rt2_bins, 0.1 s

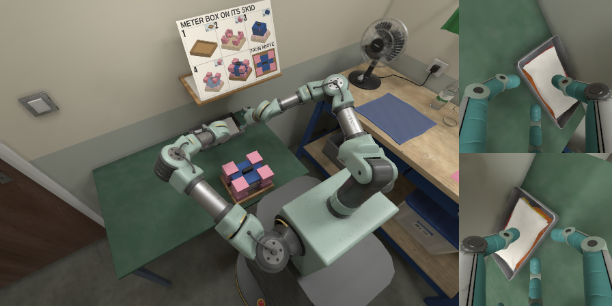R 647 -118 152, 61 0 -79, -79 0 -61, 52, tips 0 -34 147, 29 17 147, -29 17 147. L 647 115 151, 61 0 -79, 79 0 61, 53, tips 0 35 147, 29 -17 147, -30 -17 146. Base. Camera -19 373 993, 51 -30 -81, -51 -86 0

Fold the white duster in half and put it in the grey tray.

0 120 122 137 128 129 129 142 128 124 128 132 130 128 124 130 128 120 135 137 128 128 128 141 128 132 128 131 126 128 125 126 128 128 128 128
